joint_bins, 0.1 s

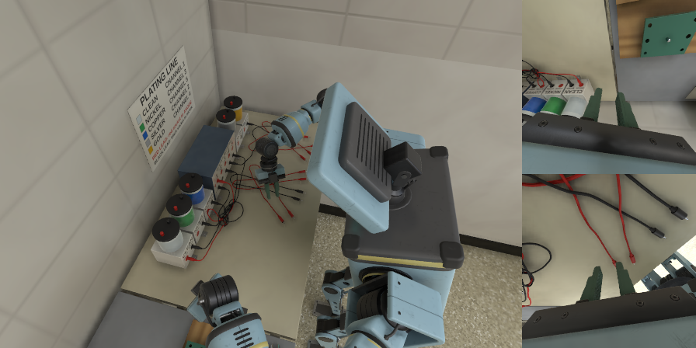R joints 109 53 -106 107 111 -68 -78, 411 -203 81, -24 35 -90, -83 -56 0, 26. L joints 128 67 -104 117 85 -69 32, 496 302 221, 40 -14 -90, 34 94 0, 26. Torso joints 469. Base. Camera 265 535 1109, 17 -62 -77, -96 -27 1

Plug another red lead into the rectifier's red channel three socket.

124 122 128 131 124 128 125 60 128 128 128 128 128 128 128 60 128 128 128 128
